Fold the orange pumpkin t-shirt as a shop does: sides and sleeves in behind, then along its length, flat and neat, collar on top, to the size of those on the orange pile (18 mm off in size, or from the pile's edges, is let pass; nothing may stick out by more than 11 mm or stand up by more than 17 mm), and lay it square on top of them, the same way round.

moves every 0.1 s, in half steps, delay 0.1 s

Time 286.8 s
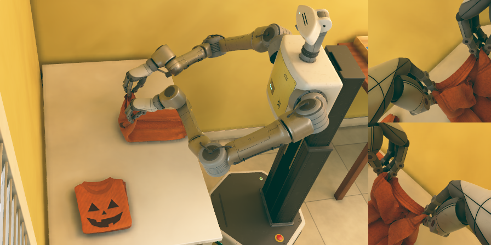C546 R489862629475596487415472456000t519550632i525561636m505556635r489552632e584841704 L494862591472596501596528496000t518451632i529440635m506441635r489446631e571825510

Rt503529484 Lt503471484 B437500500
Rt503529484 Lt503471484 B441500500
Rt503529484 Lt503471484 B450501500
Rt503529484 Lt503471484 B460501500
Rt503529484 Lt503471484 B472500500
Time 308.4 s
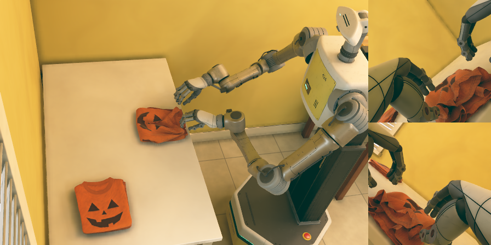C546 R546880639448579467434438458032t515526634i525574635m507575635r489576631e664862711 L552880602439579507578561490032t515473634i525425635m507426635r489425631e634854513

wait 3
R496498496504500492500 L492498494500500492500
R488498494509500484500 L482500489499500484500
R482500493513500479500 L471506485499500476500
R480504491515498477500 L469512485497498474500
R484512493511498482500 L478518491497498480500
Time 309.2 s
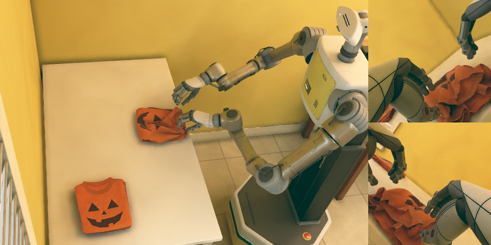C546 R544880639455585471428447455032t515526634i525574635m507575635r489576631e656858713 L548881601447585507584553489032t515473634i525425635m507426635r489425631e632852513

R490520494508500488500 L486524497500500488500
R496524494 L494524500500500494500e492496506
R498520494502500498500 L498520500500500496500
hold
hold
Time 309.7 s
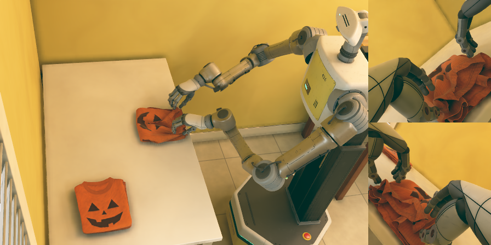C546 R541886637464590477424457451032t515526634i525574635m507575635r489576631e649855713 L544887600458590506590543489032t515473634i525425635m507426635r489425631e629850515

R502498500
hold
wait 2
R502500496t500503500i500497500m500497500r500496500 L502502500t500497500i500502500m500503500r500504500
R504502496t501504500i500496500m500495500r500495500 L502504500t501496500i500503500m500504500r500505500
Ri500496500r500495500 Li500503500m500504500r500505500
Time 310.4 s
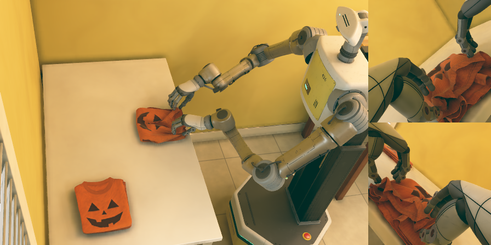C546 R541887637465591477424458451029t515528634i525573635m507574635r489574632e649855713 L544888600458591506590542489030t515472634i525426635m506427635r489427632e629850515

Rt501503500i500496500m500495500r500495500 L502500500t501497500i500504500m500504500r500505500
Rt500503500i500496500m500495500r500495500 Lt500497500m500504500r500505500
Rt500503500i500496500m500495500r500495500 Li500504500m500504500r500506500
Rt500503500i500495500m500495500r500494500 Lt500497500i500504500m500504500r500506500
Rt501503500i500495500m500495500r500494500 Lt500497500m500504500r500506500
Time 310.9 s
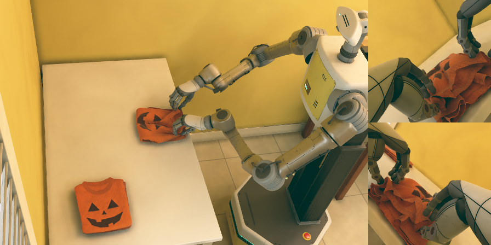C546 R541887637464591477424458451018t516533634i525567635m507566635r489566632e649855713 L544889600458591506590542489019t516467634i525431635m506433635r489435632e629850516

Rt501503500i500495500m500495500r500494500 Lt500497500i500504500m500504500r500506500
Rt501504500i500495500m500495500r500494500 Lt500497500i500504500m500504500r500506500
Ri500495500m500495500r500494500 Lt500497500i500504500m500504500r500506500
Rt501504500i500495500m500495500r500494500 Lt501497500i500504500m500504500r500506500
Rt501504501i500494500m500495500r500494500 Lt501497500i500504500m500505500r500505500
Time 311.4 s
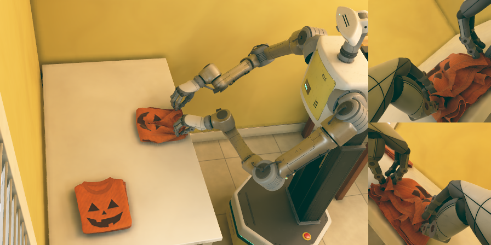C546 R541887637464591477424458451005t516537634i525559636m507558635r489556632e649855713 L544889600458591506590542489008t516463634i525437635m506440635r489445632e629850516

Ri500494500m500495500 Lt501496500i500504500m500505500
Rt501505500i500494499m500495500 Li500504500m500505500
Rt501506500 Lt501496500i500505500m500505500
Rt501507500 Lt501496500i500505500m500505500
Rt501508499i499497499 Lt501495500i500506499
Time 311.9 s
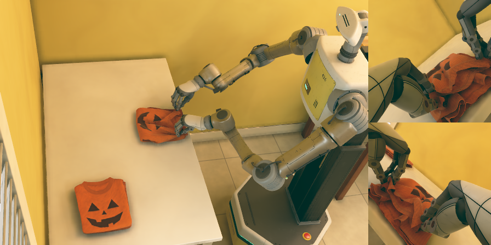C546 R541887637464591477424458451000t517541636i526554636m507552636r489551632e649855713 L544889600458591506590542489000t517460635i525442636m507446636r489449632e629850516

Rt502512497i498494498m499497499 Lt500497499i499504499m500502499
Rt503525490i496487494m499493496 Lt502482494i497510496m499507496
Rt505538481i494479490m499489493 Lt504469487i495517493m499511494
Rt506541478i493476488m499489493 Lt505460480i494522489m499513493
Rt505537480 Lt505462480i495524488
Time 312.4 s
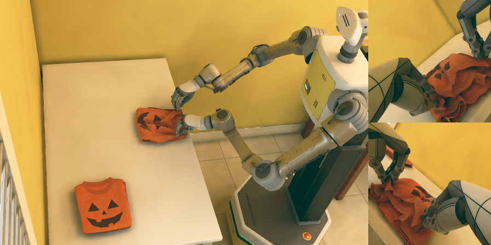C546 R541887637464591477424458451000t519551633i526555636m505546633r489551632e649855713 L544889600458591506590542489000t517457634i523443637m506452634r489449632e629850516

Rt504531482 Lt505463481
Rt504531482m500498499 Lt504466481
Rt504531482 Lt504467482
Rt504531482 Lt504467482i492526488
R502496500t504531482 L504496498500500502500t504467482
R506496504498500504500t504531482 L508494496500500506500t504467482
R510496508496500508500t504531482 L516494491500502512500t504467482
